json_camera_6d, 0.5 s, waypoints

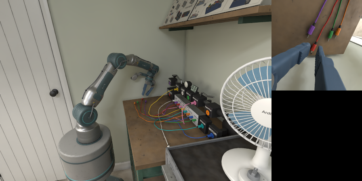R 73 32 1338, -31 89 33, -95 -26 -17, 19. Base. Camera 568, -7 -93 -35
{"arm": {"position": [0.073, 0.032, 1.338], "rotation": [0.062, 0.368, -0.928, -0.950, -0.264, -0.168], "gripper": 0.019}, "base": [0.000, 0.000, 0.000]}

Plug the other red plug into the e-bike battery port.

{"arm": {"position": [0.059, 0.072, 1.352], "rotation": [0.031, 0.376, -0.926, -0.950, -0.277, -0.144], "gripper": 0.019}, "base": [0.000, 0.000, 0.000]}
